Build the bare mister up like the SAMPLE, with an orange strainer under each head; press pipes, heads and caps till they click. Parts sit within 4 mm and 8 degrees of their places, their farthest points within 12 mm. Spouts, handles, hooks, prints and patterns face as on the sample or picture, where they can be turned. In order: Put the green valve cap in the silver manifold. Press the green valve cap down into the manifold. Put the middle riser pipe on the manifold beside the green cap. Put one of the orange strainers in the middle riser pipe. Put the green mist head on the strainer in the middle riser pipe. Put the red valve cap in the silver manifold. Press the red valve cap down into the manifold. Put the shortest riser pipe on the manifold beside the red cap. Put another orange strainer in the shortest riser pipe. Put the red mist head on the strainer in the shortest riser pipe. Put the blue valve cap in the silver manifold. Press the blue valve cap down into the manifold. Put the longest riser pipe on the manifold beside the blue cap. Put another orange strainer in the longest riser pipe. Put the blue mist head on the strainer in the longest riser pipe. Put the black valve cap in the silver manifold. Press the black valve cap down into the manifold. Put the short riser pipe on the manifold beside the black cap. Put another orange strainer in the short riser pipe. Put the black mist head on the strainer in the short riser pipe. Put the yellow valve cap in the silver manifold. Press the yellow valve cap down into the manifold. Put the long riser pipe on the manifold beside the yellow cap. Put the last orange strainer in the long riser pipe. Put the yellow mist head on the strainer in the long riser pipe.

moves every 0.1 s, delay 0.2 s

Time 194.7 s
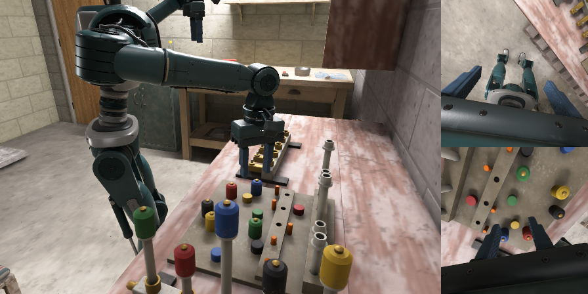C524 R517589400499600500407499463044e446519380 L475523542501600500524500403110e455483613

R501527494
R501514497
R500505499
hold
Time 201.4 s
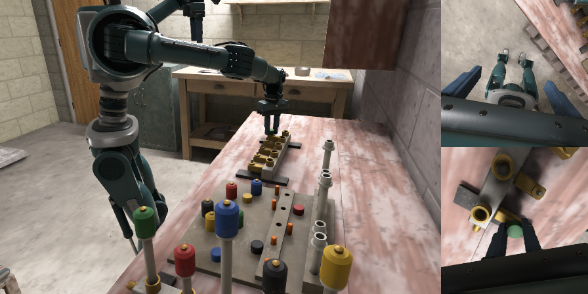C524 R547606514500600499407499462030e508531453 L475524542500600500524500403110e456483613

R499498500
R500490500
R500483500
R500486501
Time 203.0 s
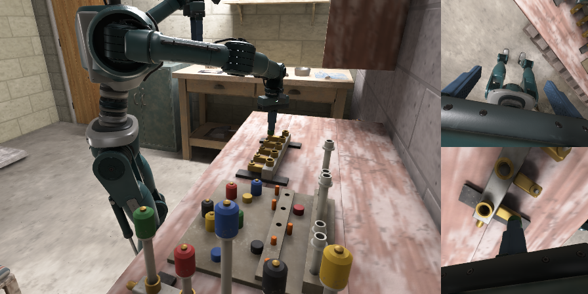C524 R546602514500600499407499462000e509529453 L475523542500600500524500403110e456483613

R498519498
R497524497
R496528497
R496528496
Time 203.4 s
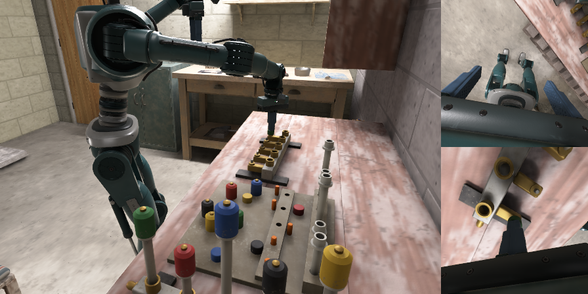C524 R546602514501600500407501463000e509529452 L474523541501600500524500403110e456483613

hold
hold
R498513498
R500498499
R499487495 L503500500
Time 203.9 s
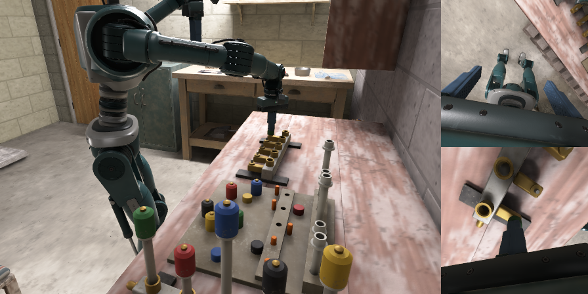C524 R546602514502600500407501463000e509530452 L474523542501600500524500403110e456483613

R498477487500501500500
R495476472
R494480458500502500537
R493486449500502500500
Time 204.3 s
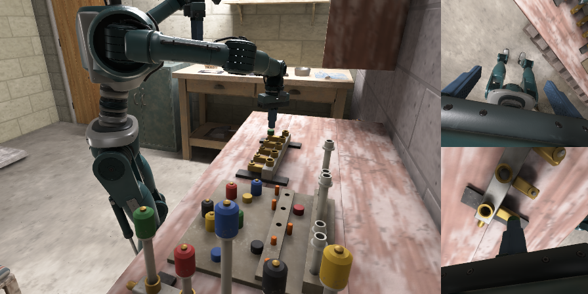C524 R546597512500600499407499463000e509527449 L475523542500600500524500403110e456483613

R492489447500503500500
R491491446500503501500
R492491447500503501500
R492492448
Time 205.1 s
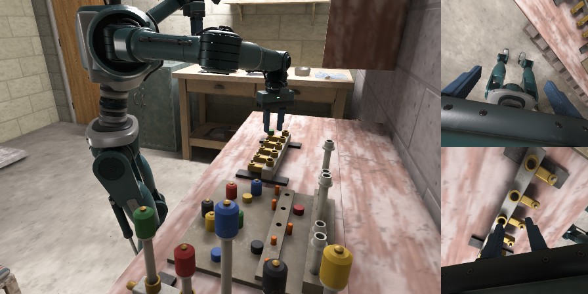C524 R539587470500600500405500469037e495521411 L475523542500600500524500403110e456483613

R495492447499503501500
R497491447499503500500
R498492446500503500500
R500492447500503500500
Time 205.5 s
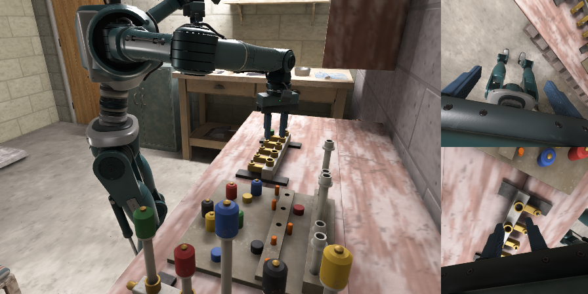C524 R537583448500600500404500473037e482519398 L475523542500600500524500403110e456482613

R503492447500503500500
R508492448499503500500
R512492448
R517493453499502500500
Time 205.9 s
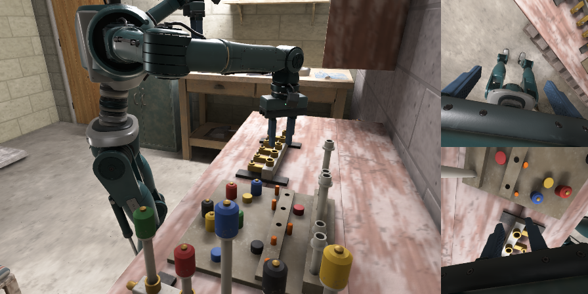C524 R537580426500600501403500477037e471519389 L475523542500600500524500403110e456482613

R523494459500502500500
R530496462500502500500
R534497463499502500500e526496517 Le499500500
R530502470499502499500
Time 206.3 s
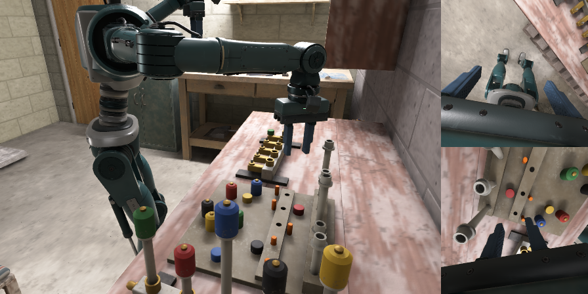C524 R543577406500600501402500480037e470519389 L475523542500600500524500403110e456482613

R522505478
R512506488
R505503496499500500500
hold
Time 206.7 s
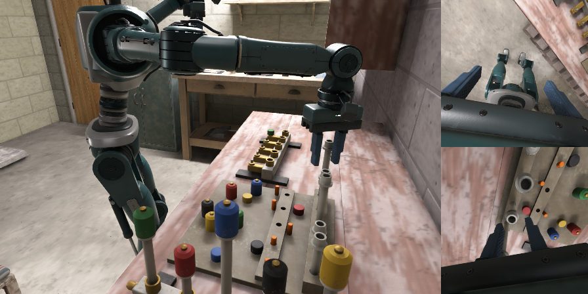C524 R555577393500600501402500483037e480518395 L475523542500600500524500403110e455482613

hold
R498507502
R497514503
R498519503
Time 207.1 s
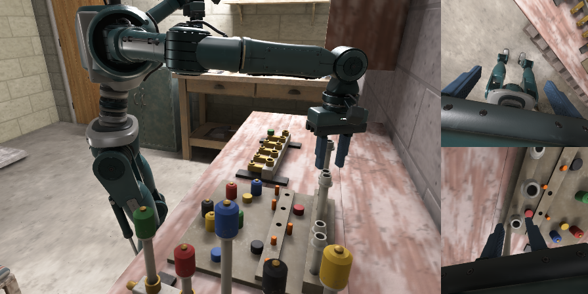C524 R556578392500600500402500483037e481518397 L475523542500600500524500403110e455482613

R499518502
R500511501
R500504500501500500500
hold
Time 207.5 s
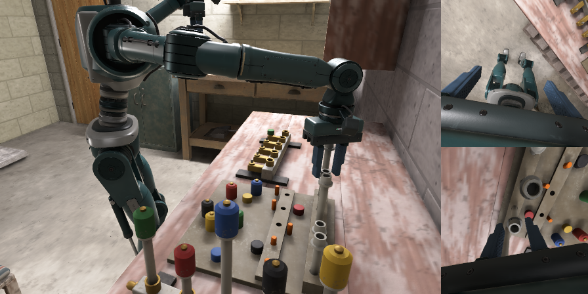C524 R555584393500600500401500483037e481520396 L475523542500600500524500403110e455482613

R500500500500500500463
hold
hold
hold
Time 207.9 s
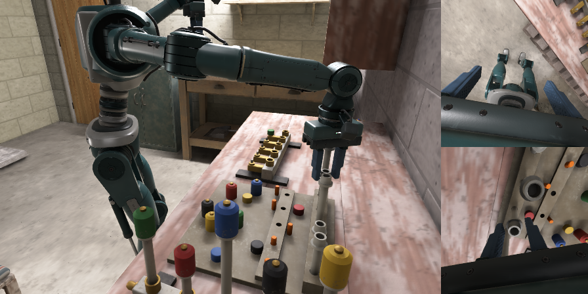C524 R555585393500600501401500483032e481521396 L475523542500600500524500403110e455482613

R500497500
R500486500
R500474501
R498469506
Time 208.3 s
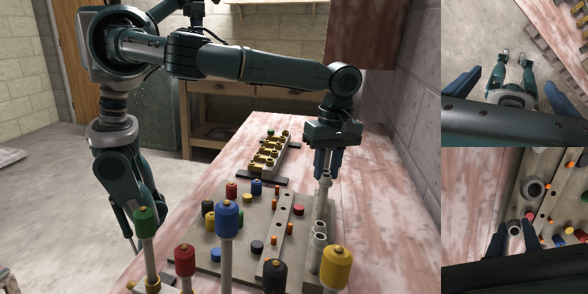C524 R555585393500600501401500483027e481521396 L475523542500600500524500403110e455482613

R494471513
R487479527
R481486540
R481492549
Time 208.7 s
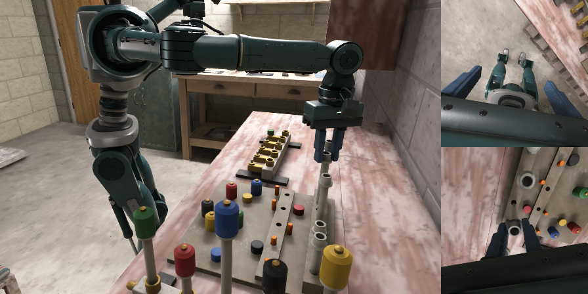C524 R554574396500600500402500483027e479517395 L475523542500600500524500403110e455482613

R484496553501501501500
R489498555e506495505
R493498556501500500500
R496496557
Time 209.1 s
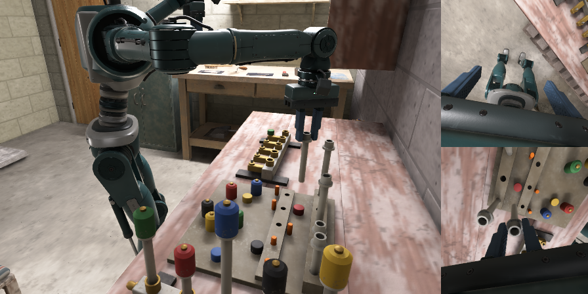C524 R547570414500600500401500483027e475517392 L475523542500600500524500403110e455482613

R498497556
R499497555
R500497555
R502497555
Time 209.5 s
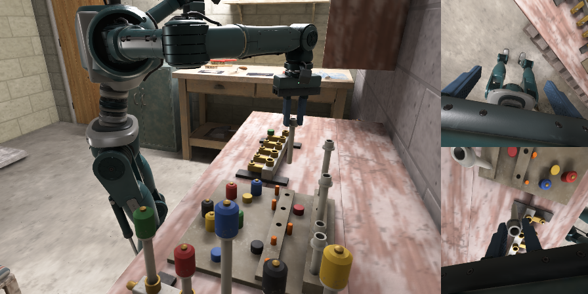C524 R545568438500600500401500483027e482515397 L475523542500600500524500403110e455482613

R503497555e525495529
R504497554501500500500e525492533
R505497554
R507497554
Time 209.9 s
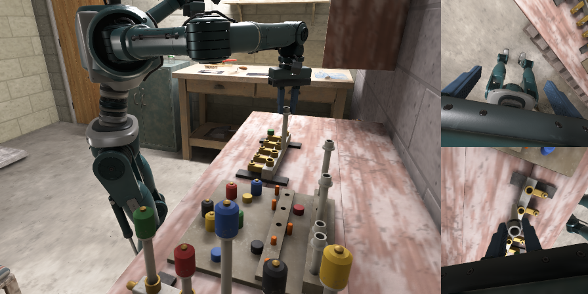C524 R546567461500600500401500483027e492514408 L475523542500600500524500403110e456482613

R508496555
R511497554
R515497552
R521498550
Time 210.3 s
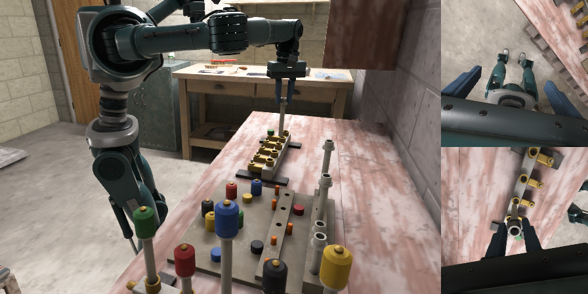C524 R548566483500600500401500483027e502512424 L475523542500600500524500403110e455482613

R524500546
R521505537
R515509525
R508508512
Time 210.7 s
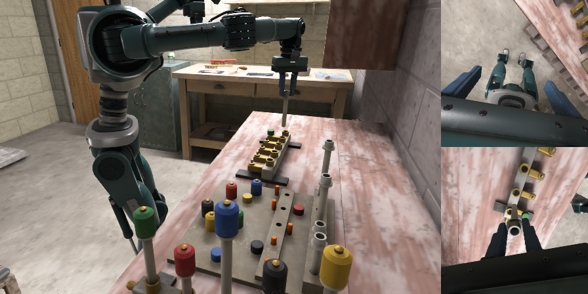C524 R556565504499600501401499483027e508512446 L475523542500600500524500403110e455482613

hold
R501500500
hold
hold
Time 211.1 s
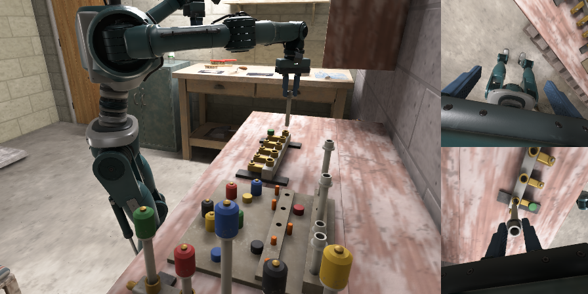C524 R560568511499600501401500483027e509514456 L475523542500600500524500403110e455482613

R498508496499500500500
R496516493
R497518494
R499515497500500501500
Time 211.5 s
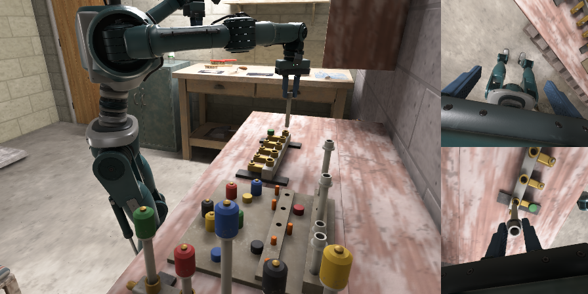C524 R560570510500600500401500483027e509514455 L475523542500600500524500403110e455482613

R500514500
R499513500
R499514499
R498515498
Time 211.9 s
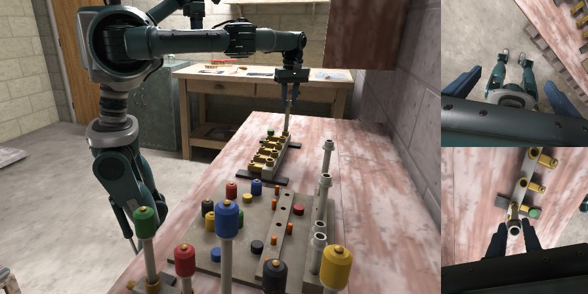C524 R559576509499600500401499483027e509517454 L475523542500600500524500403110e455482613

R498521498
R499525498
R498525498
hold
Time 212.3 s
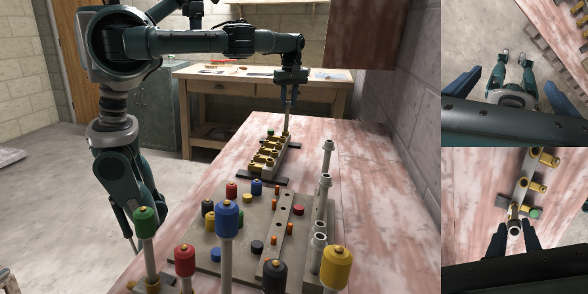C524 R559577509501600501401501483028e509518453 L474523542501600500524500403110e455482613

hold
R500511498
R500503499498500502513
R500501500
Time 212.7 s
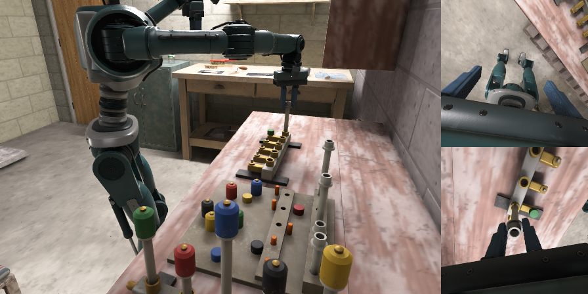C524 R559578509501600501401501483027e509519453 L474523542501600500524500403110e455483613

R500499500500500501500
R500497500
R500496500
R501488501
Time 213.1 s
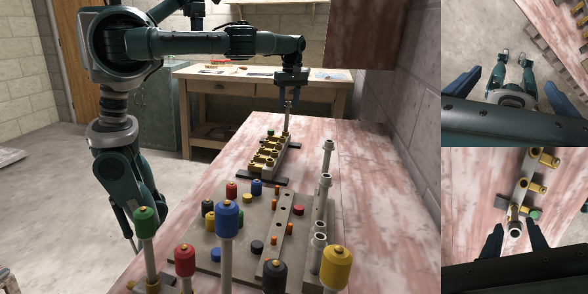C524 R559578509499600500401499483040e509519454 L475523542500600500524500403110e455483613

R500478499
R498478491
R495487481
R492499468
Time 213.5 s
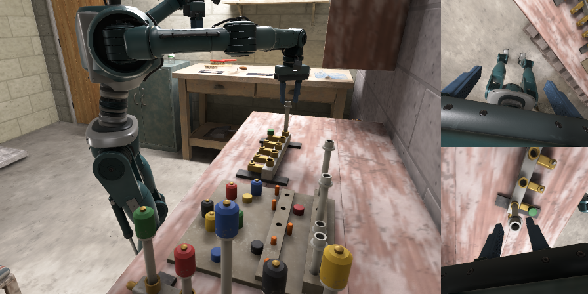C524 R559572509499600500401499483040e509516453 L475523542500600500524500403110e455482613

R489508458500500500487
R487514451e490502452
R487517450e487503454
R487518452e484506456
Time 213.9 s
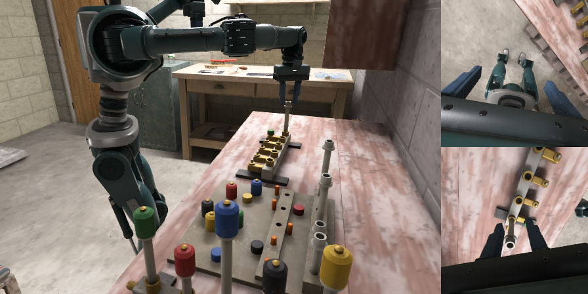C524 R555572495500600500401500483033e508515440 L475523542500600500524500403110e455482613

R487519451e481507457
R487518451
R487519451
R487519451
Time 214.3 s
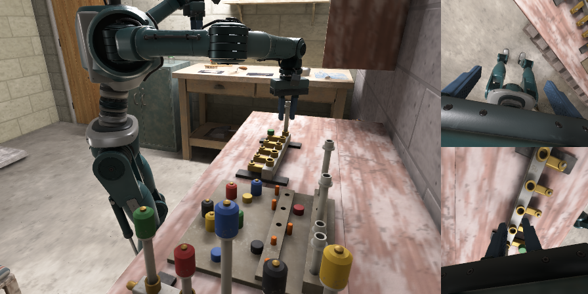C524 R550579474500600500401500483027e501517421 L475523542500600500524500403110e455482613

R487519451
R488518451
R488518451
R488518452
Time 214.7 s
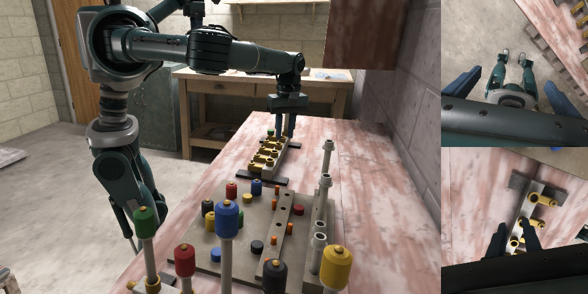C524 R545587454500600500401500483027e491520406 L475523542500600500524500403110e455482613

R487519452
R487520452
R488521455
R491521463
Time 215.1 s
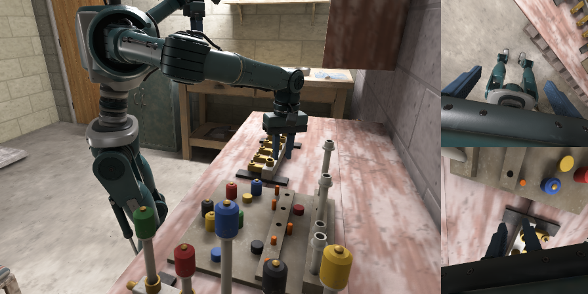C524 R540595434500600500401500483027e480522395 L475523542500600500524500403110e455482613

R494518475
R497511488
hold
hold
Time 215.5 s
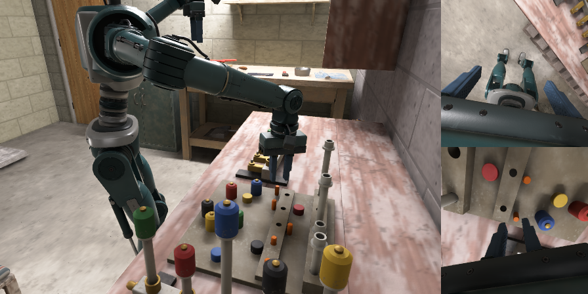C524 R536603420500600500401500483027e472523390 L475523542500600500524500403110e455482613

hold
R499507501500499500500
R498513501
R498516501
R500513501
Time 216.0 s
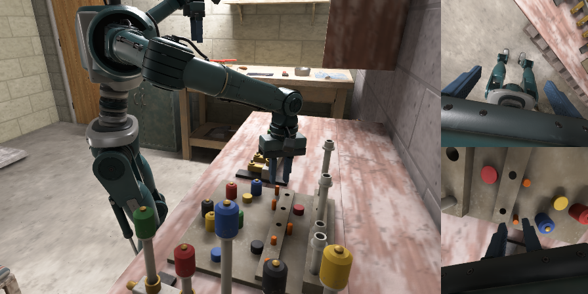C524 R536604420500600500402500483027e472524390 L475523542500600500524500403110e455482613

R500508500
hold
hold
R500500500500500500482
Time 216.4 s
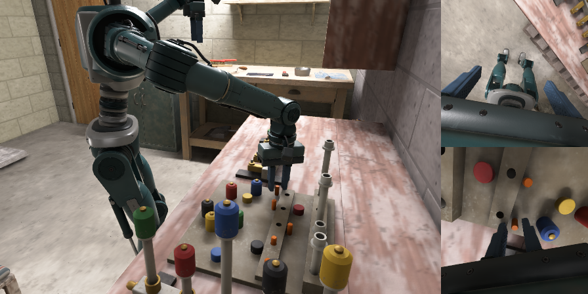C524 R536610420500600500402500482027e473525391 L475523542500600500524500403110e455482613

hold
hold
hold
R500498501
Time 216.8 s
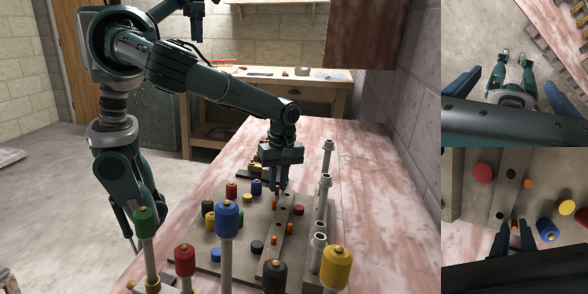C524 R535610420500600500402500482014e473525391 L475523542500600500524500403110e455482613

R502488506e501494500
R504477513e503490501
R507470526e508493505
R510470539e516496511
